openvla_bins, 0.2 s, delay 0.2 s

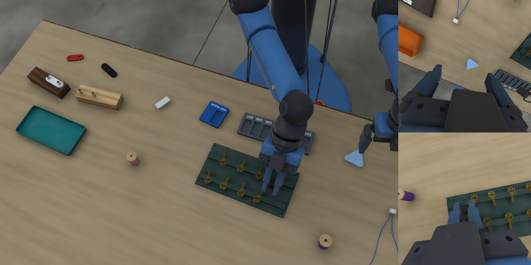R 180 136 1065, -17 86 48, -89 -34 29, 17. L 427 36 975, 11 46 88, -99 -7 16, 94. Camera 1083, -11 -46 -88

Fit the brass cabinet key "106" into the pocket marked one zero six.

122 98 144 122 127 135 42 128 128 128 128 128 128 255
